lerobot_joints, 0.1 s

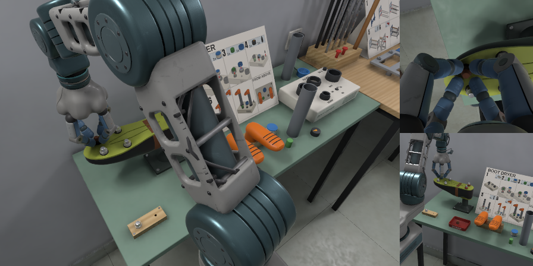R joints 1 -11 29 88 0 64 158, 648 75 190, 0 0 -100, -84 -54 0, 19, tips 0 -19 157, 19 0 157, 0 19 157, -19 0 158. Torso joints 584. Base. Camera 123 151 677, 56 -43 -71, -59 -81 2
{"j1.pos": 0.6, "j2.pos": -11.0, "j3.pos": 28.8, "j4.pos": 87.8, "j5.pos": 0.0, "j6.pos": 63.6, "j7.pos": 158.0, "grip.pos": 12, "thumb_x.pos": 0.0, "thumb_y.pos": -19.1, "thumb_z.pos": 157.3, "index_x.pos": 19.2, "index_y.pos": 0.0, "index_z.pos": 157.4, "middle_x.pos": 0.0, "middle_y.pos": 18.9, "middle_z.pos": 157.3, "ring_x.pos": -19.1, "ring_y.pos": 0.0, "ring_z.pos": 157.5, "t1.pos": 583.6, "forward.pos": 0.0, "left.pos": 0.0, "turn_left.pos": 0.0}

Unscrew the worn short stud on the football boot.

{"j1.pos": 0.9, "j2.pos": -11.5, "j3.pos": 28.8, "j4.pos": 87.8, "j5.pos": 0.0, "j6.pos": 63.6, "j7.pos": 155.4, "grip.pos": 6, "thumb_x.pos": 0.0, "thumb_y.pos": -14.2, "thumb_z.pos": 157.3, "index_x.pos": 14.3, "index_y.pos": 0.0, "index_z.pos": 157.5, "middle_x.pos": 0.0, "middle_y.pos": 14.0, "middle_z.pos": 157.3, "ring_x.pos": -14.3, "ring_y.pos": 0.0, "ring_z.pos": 157.5, "t1.pos": 583.6, "forward.pos": -0.1, "left.pos": 0.0, "turn_left.pos": 0.0}
